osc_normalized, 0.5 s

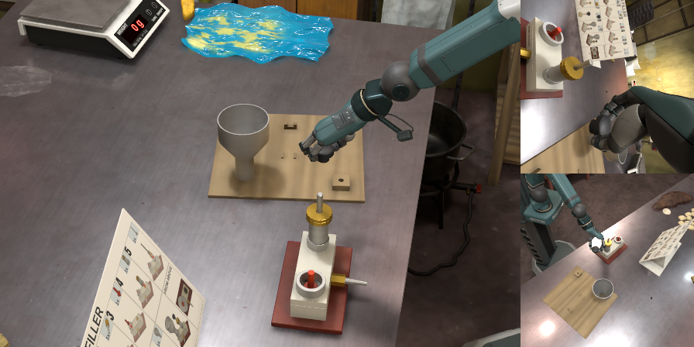R 533 -267 218, 3 -47 -88, 100 7 -1, 36, tips 15 19 124, 24 71 125, 6 70 125. Base. Camera 1096 990 1334, -24 -72 -65, -94 33 -1

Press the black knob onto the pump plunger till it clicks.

[0.280, 0.579, 0.267, -0.012, -0.001, 0.307, 0.55, 0.000, 0.000, 0.000, 0.000, 0.000, 0.000, 0.000, 0.000, 0.000, 0.000, 0.000, 0.000]
